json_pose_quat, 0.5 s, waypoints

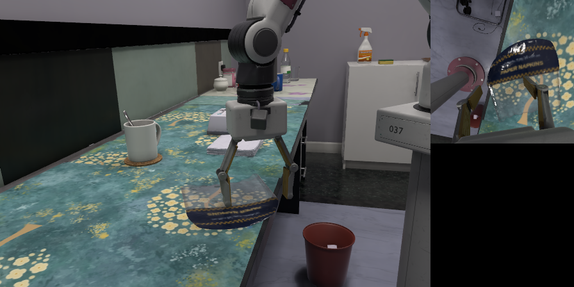R 523 -58 14, -1 0 -100, 95 -31 -1, 105. Camera 868 456 300, -43 -85 -28, -88 46 -4
{"arm": {"position": [0.523, -0.058, 0.014], "rotation": [0.004, -0.810, -0.587, 0.006], "gripper": 0.105}}

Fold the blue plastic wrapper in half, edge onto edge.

{"arm": {"position": [0.499, -0.008, 0.013], "rotation": [0.007, -0.715, -0.699, 0.009], "gripper": 0.106}}
